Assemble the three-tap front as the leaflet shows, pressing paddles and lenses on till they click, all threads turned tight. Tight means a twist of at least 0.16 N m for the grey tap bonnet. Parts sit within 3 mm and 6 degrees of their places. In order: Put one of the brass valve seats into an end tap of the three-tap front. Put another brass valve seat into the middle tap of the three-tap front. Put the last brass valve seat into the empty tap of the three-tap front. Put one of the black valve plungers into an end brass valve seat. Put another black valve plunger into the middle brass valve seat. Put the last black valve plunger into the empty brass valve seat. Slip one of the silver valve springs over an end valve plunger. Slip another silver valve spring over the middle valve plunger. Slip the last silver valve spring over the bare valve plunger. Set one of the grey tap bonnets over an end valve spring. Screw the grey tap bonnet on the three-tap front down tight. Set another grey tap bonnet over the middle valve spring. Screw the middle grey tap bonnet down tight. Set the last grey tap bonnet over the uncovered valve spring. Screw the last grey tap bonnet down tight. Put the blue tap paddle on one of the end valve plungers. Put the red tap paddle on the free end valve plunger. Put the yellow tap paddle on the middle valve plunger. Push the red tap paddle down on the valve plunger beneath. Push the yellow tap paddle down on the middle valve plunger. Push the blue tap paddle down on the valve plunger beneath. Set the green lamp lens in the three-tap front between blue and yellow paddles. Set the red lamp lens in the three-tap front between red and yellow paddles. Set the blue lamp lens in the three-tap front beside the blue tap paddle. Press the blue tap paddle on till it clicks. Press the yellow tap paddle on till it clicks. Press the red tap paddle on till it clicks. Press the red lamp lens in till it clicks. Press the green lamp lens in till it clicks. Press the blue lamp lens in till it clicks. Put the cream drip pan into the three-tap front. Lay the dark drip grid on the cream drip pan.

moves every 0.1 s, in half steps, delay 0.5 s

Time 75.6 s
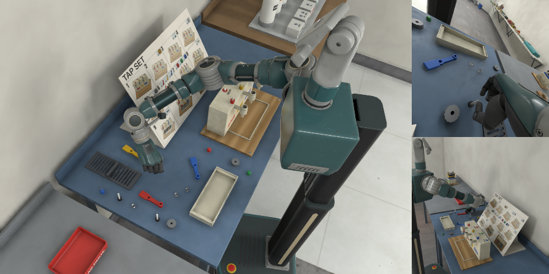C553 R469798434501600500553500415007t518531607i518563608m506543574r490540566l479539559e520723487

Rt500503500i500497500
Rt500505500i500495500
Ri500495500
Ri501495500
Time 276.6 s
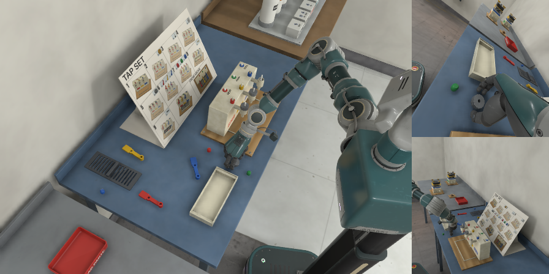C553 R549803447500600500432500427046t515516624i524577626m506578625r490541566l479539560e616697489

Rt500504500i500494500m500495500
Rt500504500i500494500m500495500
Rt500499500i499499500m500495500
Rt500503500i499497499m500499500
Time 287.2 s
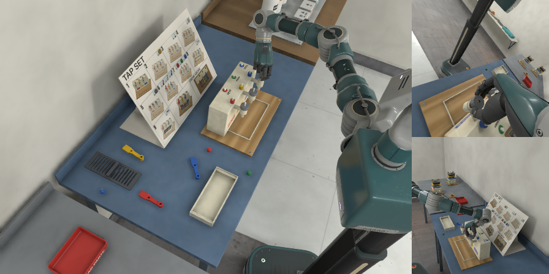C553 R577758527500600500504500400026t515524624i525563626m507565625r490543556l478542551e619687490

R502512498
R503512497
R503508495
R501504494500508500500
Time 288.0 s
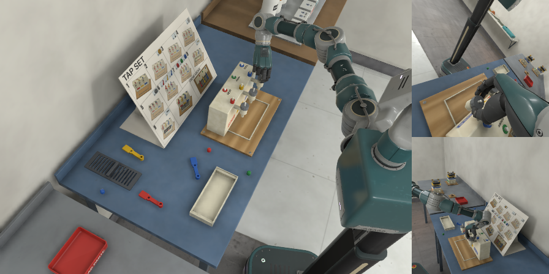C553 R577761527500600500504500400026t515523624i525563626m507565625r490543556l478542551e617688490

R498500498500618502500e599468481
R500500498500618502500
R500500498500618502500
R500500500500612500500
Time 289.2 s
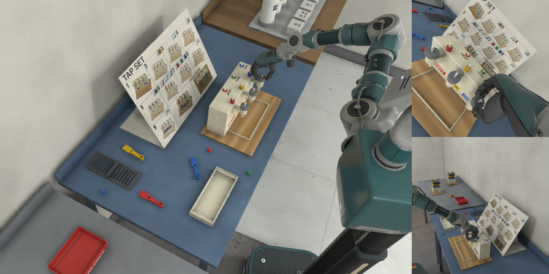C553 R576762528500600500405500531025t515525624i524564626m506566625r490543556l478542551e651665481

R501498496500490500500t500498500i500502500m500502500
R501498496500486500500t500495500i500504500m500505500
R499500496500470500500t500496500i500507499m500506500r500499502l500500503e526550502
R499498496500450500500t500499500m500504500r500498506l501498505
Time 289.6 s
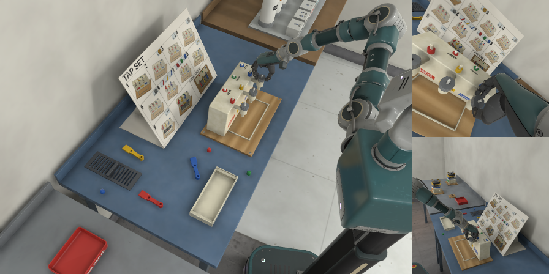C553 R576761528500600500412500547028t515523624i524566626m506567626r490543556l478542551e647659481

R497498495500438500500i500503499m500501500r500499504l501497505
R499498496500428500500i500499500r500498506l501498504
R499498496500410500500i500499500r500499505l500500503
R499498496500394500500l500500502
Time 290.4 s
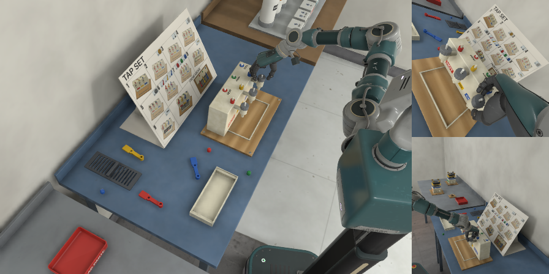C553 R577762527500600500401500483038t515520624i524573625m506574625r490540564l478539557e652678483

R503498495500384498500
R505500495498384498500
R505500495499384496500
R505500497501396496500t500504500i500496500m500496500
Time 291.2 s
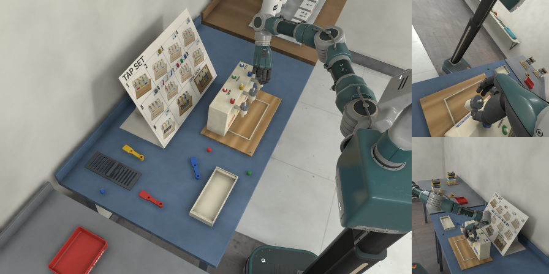C553 R577762527499600500517500401038t515520624i524573625m506574625r490540566l479539559e617687490

R503500495502508500500i500495500m500495500
R503500495500522500500i500495500m500494500
R503500497500558500500t501503500i500499500m500499500
R501500496502592500500t501513498i499497499m500496498r500500499l500500499
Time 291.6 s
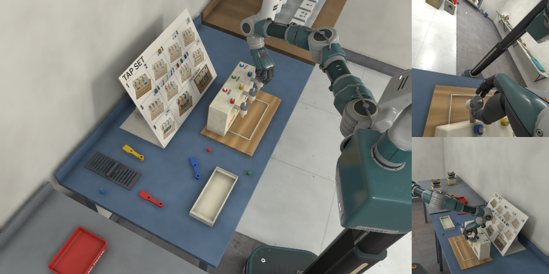C553 R577762528500600500554500416030t515522625i524568625m506568626r490540566l479539559e611688490

R500500498502612500500t502521496i499494498m500492496r500500497l500500497
R501500496500618502500t502523494i498491497m499489495l501500497
R501500496500620502500m499488495r500500497
R501500496502620502500t503522494i498489497m499486495r500500497l501501498
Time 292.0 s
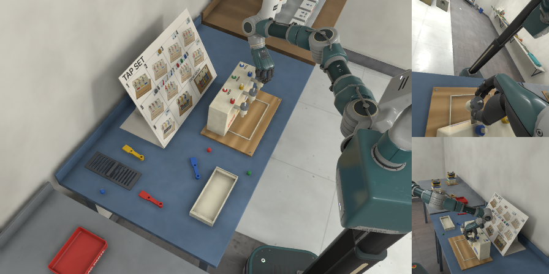C553 R577762527501600500544500410028t514520625i524563626m506564626r490540566l479539559e612688490

R500500498502620500500l500500498e609470480
R500500498500620500500r500500497l500500498
R500502498500622502500m500486494l500500498
R502502498502614502500r500501497l500501498
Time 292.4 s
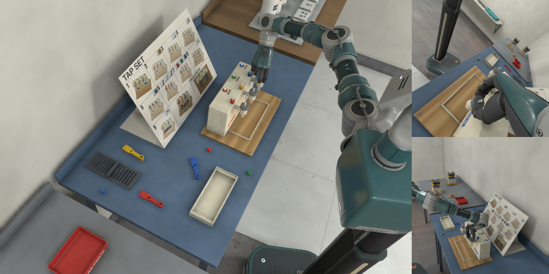C553 R577762527501600500455500411025t514524624i523563625m506565626r490540563l479539557e628685490

R502500498502588500500
R504500499502564500500
R504502499502554498500t502522494r500501498l500501498
R504502499502552498500e471446500
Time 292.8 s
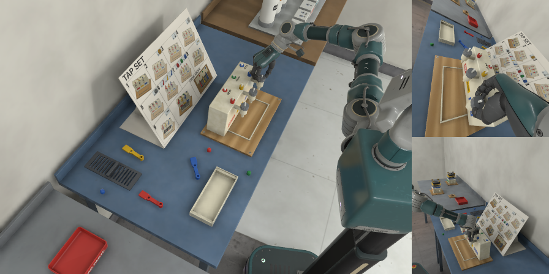C553 R576762527501600499406501467025t515524624i524563626m506564626r490540560l479540554e645680486

R505500497500538500500
Rr500502499
hold
hold
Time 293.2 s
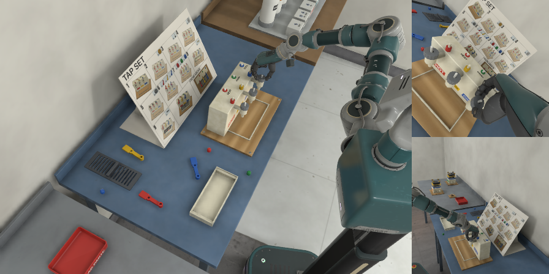C553 R576762528499600499404500526025t515524624i524563626m507564626r490541558l478541552e653669481

R503500497502502498500t501514497i499493498m499491497
Rt500503499i500498499m500498499r500499500
Rt500499500i500501500m500501500
R503500495500494500500t500499500i500501500m500501500
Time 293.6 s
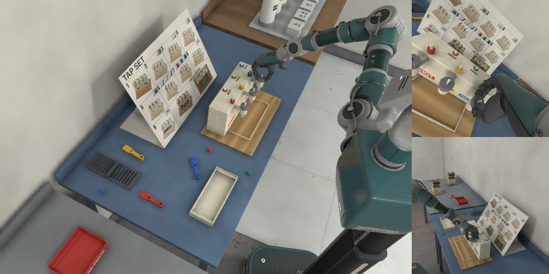C553 R576761528499600499412500547025t515524624i524563626m507564626r490543556l478541551e649660481

R505500495500488500500t500498500i499502500m500501500
R503500497500480498500t499498500i499502500m500502500
R501500496500464498500t499494500i499508499m500508499r500499502l500499501
R501500494500446500500t499497500i500508499m500508499r500499504l501498505
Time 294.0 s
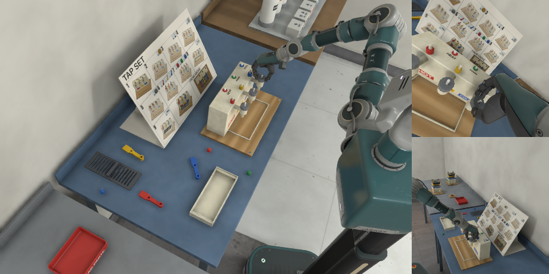C553 R576761528499600500412499548028t516523624i524564626m507566626r490542556l478541551e648659481

R499500494500438502500t499500500i500507499m500505499r500497505l500499504
R497498493500426500500t500502500i500501500m500501500r500499506l500499503
R497498495500406498500m500499500l500500502
R499498496500390500500r500501503
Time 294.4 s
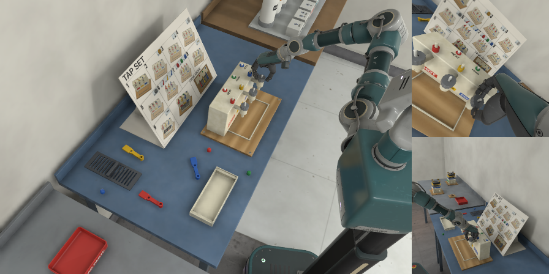C553 R577762528500600500406500534035t515520625i523569626m507570626r490542556l478541551e653666481

R499498496500384500500m500499500r500500502l501500502
R501496496500384500500r500500502
R501496494500384500500l500500502
R503498495500384498500l500500502
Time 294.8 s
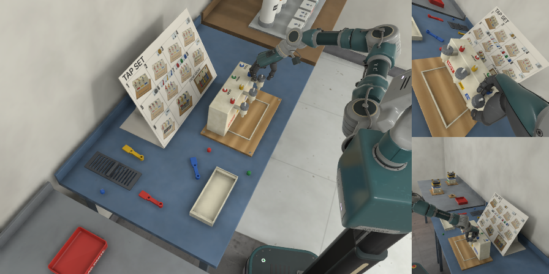C553 R577762527500600500401500489040t515519624i523575625m507575625r491540562l478540555e655677482

R505500495500384498500
R505500495500384498500
R505500495501384496500
R505500495501404496500t500505500i500496500m500495500
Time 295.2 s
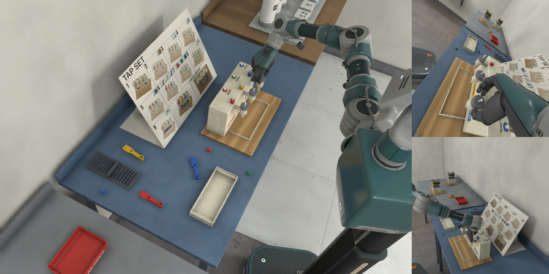C553 R577762527500600500441500419039t515520624i523574625m507574625r491540565l479539557e637684488

R505500497500444498500
R505500497500478498500t500501500i500496500m500495500
R505500497500496498500i500496500m500495500
R503500495500504498500i500496500m500495500
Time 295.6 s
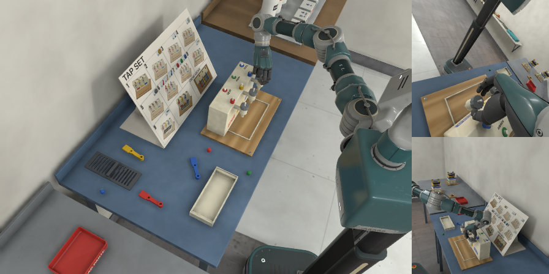C553 R577762527499600500521501402039t515520624i523574625m507574625r491540565l479539559e616687490

R501498494500508500500i500496500m500495500
R501498494500528500500i500496500m500499500
R501500496502566500500i500496500
R501500496502598500500i500495500
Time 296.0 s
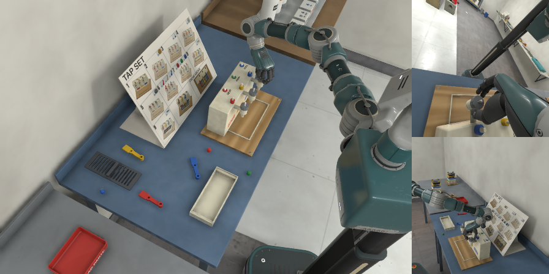C553 R577762528500600500555500416033t515521625i523569625m507568625r491540565l479539559e612687490

R503498497502614500500t500505499i500499500m499497499
R501500496500618502500t501514497i499496498m499492497r499500499l500500499
R500500498500620502500t503521495i499492497m499489496r500500497l500500497
R500498498500620502500t503523494i498490497m500488495r500500497l501500497
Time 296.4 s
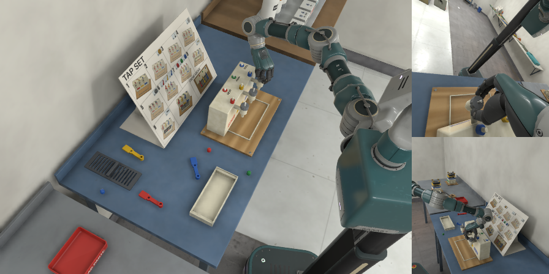C553 R577762527501600500533500406029t515520625i524564625m507565626r491540565l479539559e613688490

R500500498502620500500m500487495r500500497e614476477
R500500498502620500500t502520495r500500497l501501498
R500502498502620502500i499489497l500500498
R502500498502608502500r500500497l500500498
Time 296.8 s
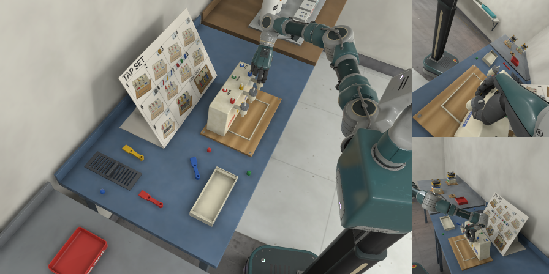C553 R577762527501600500451500413026t514523624i524563625m506565626r490540564l478539558e629685489

R502500498502582500500l500500498
R502500498502562500500i498490496r500501497l500501498
R504500499502554500500
R504500499500552500500t502516496i498492497m499489496e473448500
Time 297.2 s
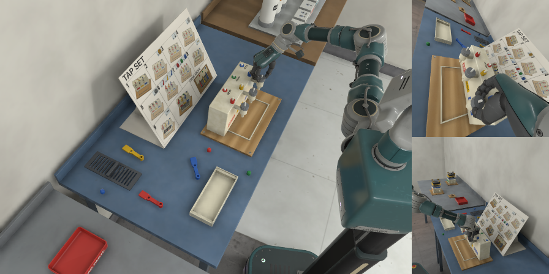C553 R576762527500600499402500482025t515524624i524563625m507565626r490540561l479540555e651678483

R503500497500536498500t500506499i499497500m500496499r500500501
R503500497t499500500i500500501m500501500r500499501l500499501
Rt499499500i500501500m500501500
R503500497502494500500t500498500i500501500m500501500
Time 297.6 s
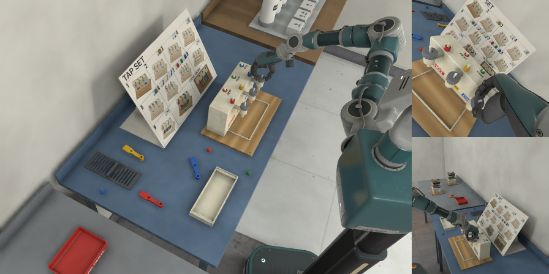C553 R576762528499600500406499533025t515524624i524563625m507565626r490541558l479541552e653667481

R503500497502490500500t500498500i500502500m500502500
R501500496500484500500t500495499i500505499m500505499r500500501
R501500496500466498500t500496500i499509499m500508499r500500502l500500502
R499500496500446500500t500499500i499508499m500505499r499501505
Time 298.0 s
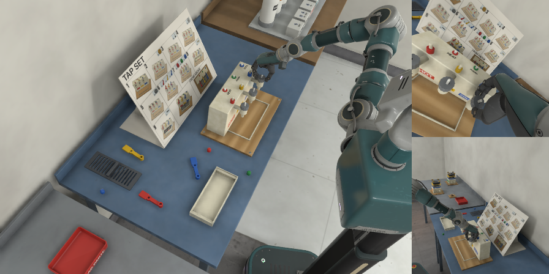C553 R576762528500600499412500548028t515523624i524565626m507567626r491540558l478540553e649660481

R497498493500436502500i499503500m500502500l500501504
R495498493500428500500t500502500m500501500r500500504l500500503
R497498493500408498500r500500502
R499498496500392500500i500499500r500500502l500500501
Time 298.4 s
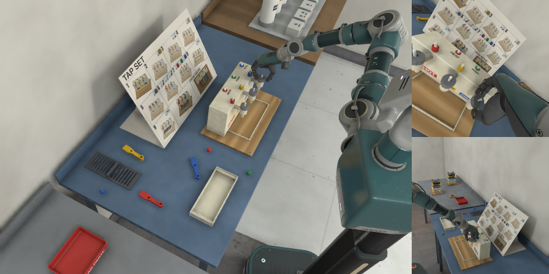C553 R577762528500600500406500535038t515519624i524571625m507572626r491540559l478540554e654667481

R501498496500384500500m500499500l501500501
R501498496500384500500
R501498494500384498500
R503498495500384498500l500499501
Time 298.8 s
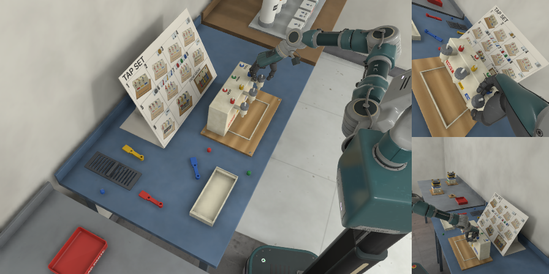C553 R577762527500600500400500491039t515520624i523574625m507574625r490540564l478540557e655678481

R505498495500384498500
R505500495498384498500
R505500495501384496500
R505500497501400496500t500504500i500496500m500496500
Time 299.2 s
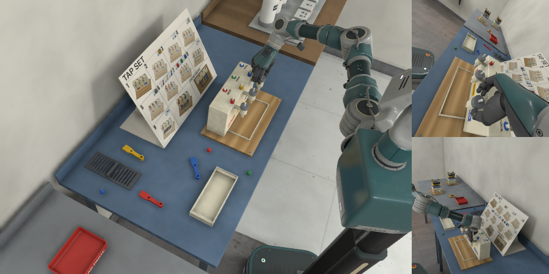C553 R577762527499600500448500414038t515520624i523573625m507573625r490541566l479540558e631685489

R507498497500440498500m500495500
R507500497500476498500t500501500i500496500m500495500
R505500495500496498500t500499500i500496500m500495500
R503500495500504498500t500499500i500496500m500495500
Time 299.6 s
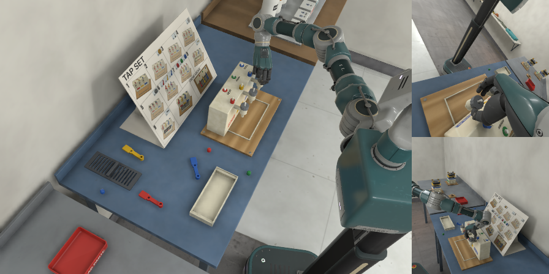C553 R577762527499600500520500402038t515520624i523573625m507573625r490541566l478539559e616687490

R501500496500508500500i500496500m500495500
R501500496502524500500i500496500m500495500
R501500494502562500500i500496500m499500500
R501498496502596500500t500502500i500501500m499498499
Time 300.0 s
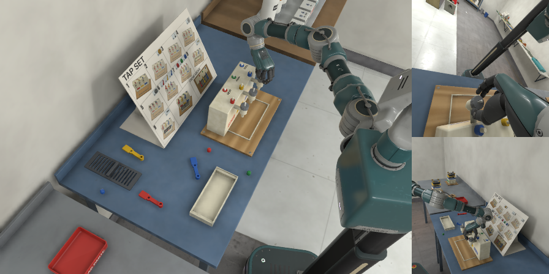C553 R578762527500600500554500416032t515520624i523568625m507567625r490541566l478539559e611687490

R502498498500614500500t501510499i500498499m499495498
R501498496500618502500t501516497i499494498m500491497r500500497l501501498
R501498496502620502500t502522494i499490497m500488495
R501498496502620502500m500488495r500500497l501501497
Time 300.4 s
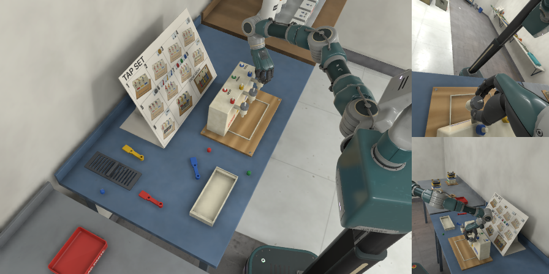C553 R577762527501600501535500406030t515519624i524564625m507564626r490541566l478539559e613688490

R501498496500620502500t503521494i498490497m499487495r500500497e614482479
R500500498500620500500m499486495l500500498
R502500498500620500500r500500497l500500498
R502498498502610500500
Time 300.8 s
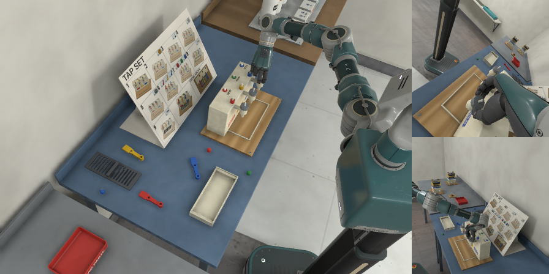C553 R577763527501600500463501407026t514523624i524564625m506564626r490541564l479539558e623686490

R503498497502586502500r500501497l500501498
R503500497502564500500
R504500499502554498500r500501497l500501498e490454498
R505500497502552498500e477450501
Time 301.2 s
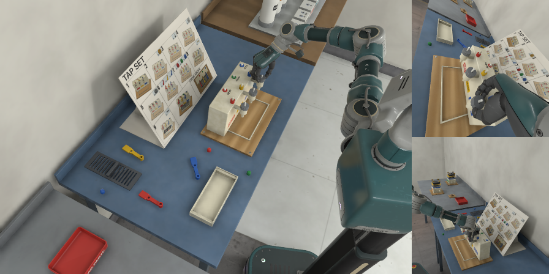C553 R576763528501600499405501469025t515523624i524564625m506564626r490541561l479540555e646681485

R503498497502536500500
Ri499489497r500501499l500501499
hold
hold
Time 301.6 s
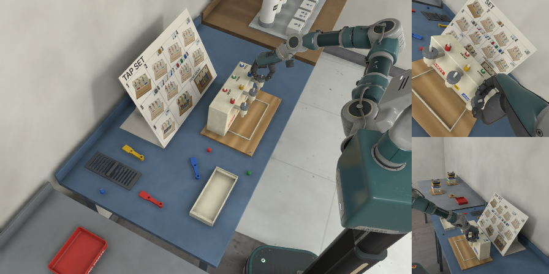C553 R576762528500600499405500532025t515524624i524564625m506564626r490541558l478541553e654668481

R503498495500502500500t501512498i498493498m500492497
Rt500502500i499499500m500499500
R503500495500498498500t500499500i500501500m500501500
R503500495500494498500t500499500i500502500m500501500
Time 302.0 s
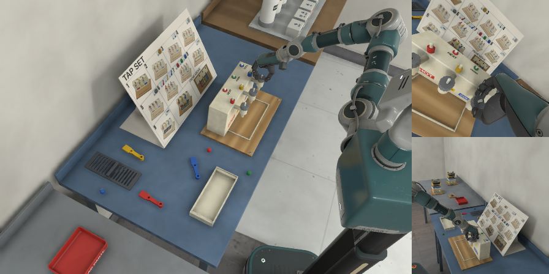C553 R576762528499600500412499547025t516524624i524564625m506564626r490542556l478542551e651663481

R503500497500490498500t500498499i500502499m500501499
R501500496500482500500t500497500i500502500m500501500
R501500496500464500500t500496500i500507500m500508499r500498502l501498502
R499498494500448500500t500498501i499507500m500509499r500499504l500499503
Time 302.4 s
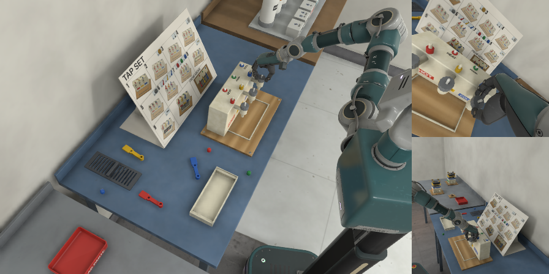C553 R576762528499600500412499548028t516522624i524565626m506565627r490542556l478542551e651662481

R497498493500440500500t500501500l501498505
R497498495500430500500i500501500m500503499r500499506l500499503
R499498496500408500500i500499500m500499500r500499505
R499498496500392500500m500498500r500499504l500500502
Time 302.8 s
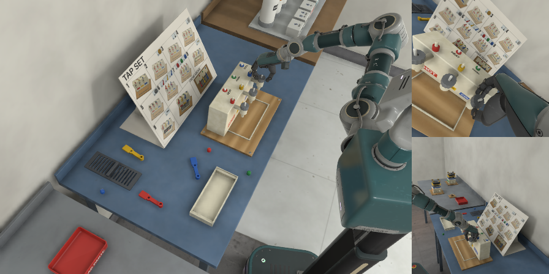C553 R577762528500600500408500538033t516520624i524569625m506568626r490542556l478542551e654666481

R499498496500384500500t499500500
R501496496500384500500m500499500r500500502
R501496494500384498500l500500502
R503498495500384498500
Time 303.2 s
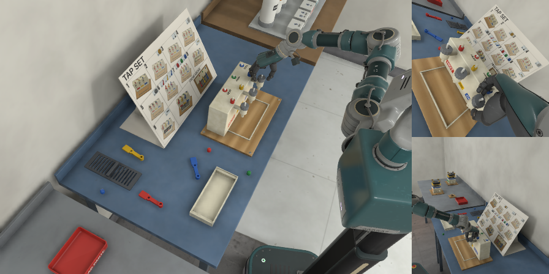C553 R577763527500600500402500482040t516520624i524574625m506575625r490540563l478540556e653682483

R503500495500384498500
R505500495500384498500l501499501
R507500495500384498500
R507500495501400496500t500504500i500496500m500496500
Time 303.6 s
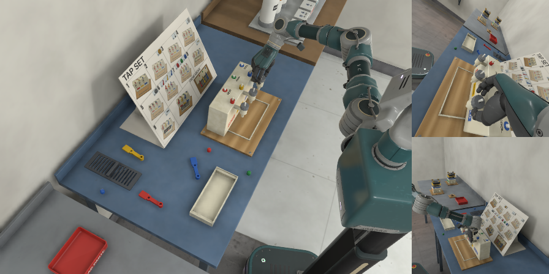C553 R577763527500600500448500415038t515520624i524574625m506574625r490540566l478540558e631685489

R505498495501438496500i500495500m500495500
R505500497500476498500t500504500i500495500m500495500
R505500497t500499500i500495500m500495500
R503500495500504498500i500495500m500495500
